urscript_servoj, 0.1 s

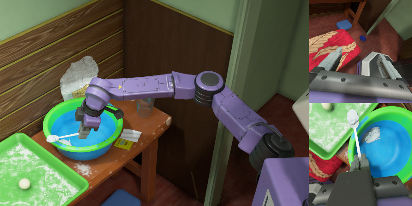R joints 109 67 67 72 67 83 152, 606 -533 642, 31 -11 -94, 13 -98 16, 7. L joints 91 48 74 103 128 57 -74, 445 25 604, -22 -79 -58, -96 7 27, 94. Torso joints 398. Camera 506 607 1713, -9 -77 -63, -100 8 4
servoj([1.9046, 1.1610, 1.1752, 1.2502, 1.1684, 1.4504, 2.6555]) # right
rq_move(236) # right
servoj([1.5905, 0.8305, 1.2975, 1.8056, 2.2318, 0.9947, -1.2936]) # left
rq_move(0) # left
set_torso([0.398])

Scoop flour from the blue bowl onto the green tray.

servoj([1.8670, 1.0318, 1.1921, 1.2222, 1.0901, 1.5164, 2.5424]) # right
rq_move(255) # right
servoj([1.5896, 0.8300, 1.2974, 1.8048, 2.2321, 0.9945, -1.2945]) # left
